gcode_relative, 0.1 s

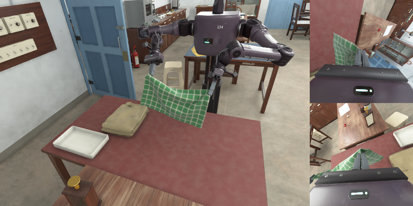R 592 -280 485, 75 9 -65, -15 -94 -30, 2. L 598 62 413, 74 -16 -66, 68 17 71, 2. Base. Camera 1483 148 932, -76 -36 -55, -38 92 -7

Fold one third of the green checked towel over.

T1 G91 G1 X1.4 Y-6.1 Z-2.4 A-1.5 B-0.2 C0.2 S0.1
T2 G91 G1 X0.2 Y-3.4 Z7.6 A1.5 B-0.4 C0.2 S0.0
